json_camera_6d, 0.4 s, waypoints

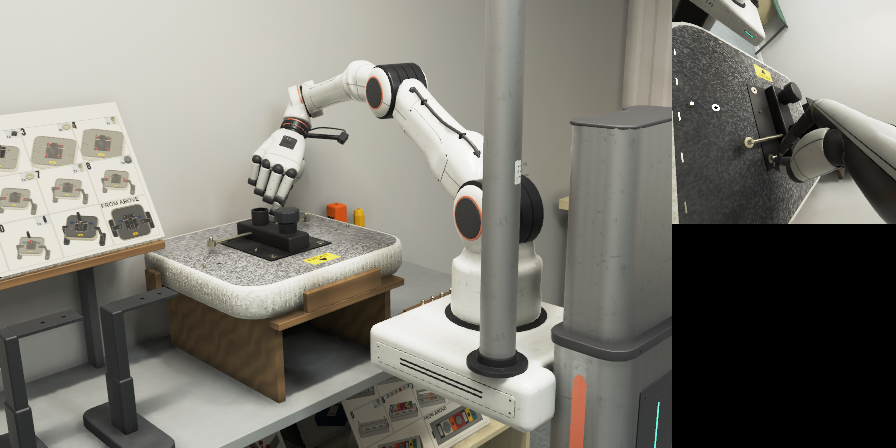R -142 -22 1795, -30 93 20, -10 18 -98, 0, tips 22 53 177, 23 81 179, 9 63 95, -14 59 84, -31 58 76. Base. Camera 748, -3 -96 -27
{"arm": {"position": [-0.142, -0.022, 1.795], "rotation": [0.949, 0.313, -0.037, -0.098, 0.181, -0.979], "gripper": 0.000, "thumb": [0.022, 0.053, 0.177], "index": [0.023, 0.081, 0.179], "middle": [0.009, 0.063, 0.095], "ring": [-0.014, 0.059, 0.084], "little": [-0.031, 0.058, 0.076]}, "base": [0.000, 0.000, 0.000]}

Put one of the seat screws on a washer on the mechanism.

{"arm": {"position": [-0.142, -0.020, 1.797], "rotation": [0.949, 0.313, -0.038, -0.098, 0.180, -0.979], "gripper": 0.000, "thumb": [0.022, 0.060, 0.175], "index": [0.024, 0.075, 0.177], "middle": [0.009, 0.063, 0.095], "ring": [-0.014, 0.059, 0.084], "little": [-0.030, 0.058, 0.077]}, "base": [0.000, 0.000, 0.000]}
